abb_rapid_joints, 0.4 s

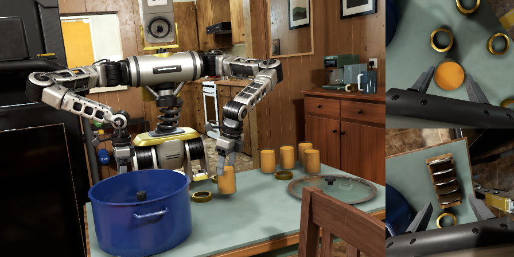R joints 87 59 -124 129 68 -70 -16, 276 -246 111, -9 -9 -99, -100 0 9, 78. L joints 81 29 -106 86 -81 68 -88, 425 93 121, -21 -16 -97, -62 79 0, 65. Torso joints 469. Base. Camera 1526 -345 492, -94 28 -18, 30 95 -9
T_ROB_R: MoveAbsJ [87.4,59.3,-123.9,128.8,68.3,-69.8,-15.8], vmax, fine, tool0;
T_ROB_R: g_MoveTo 77.8;
T_ROB_L: MoveAbsJ [81.1,28.7,-105.8,86.4,-81.0,68.4,-87.5], vmax, fine, tool0;
T_ROB_L: g_MoveTo 65.1;
Set_torso [468.9];
Set_base [0.0,0.0,0.0];

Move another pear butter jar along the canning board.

T_ROB_R: MoveAbsJ [84.9,58.2,-124.5,126.8,66.2,-67.9,-15.5], vmax, fine, tool0;
T_ROB_L: MoveAbsJ [79.8,28.3,-106.2,85.5,-81.7,67.5,-88.0], vmax, fine, tool0;
T_ROB_L: g_MoveTo 51.8;
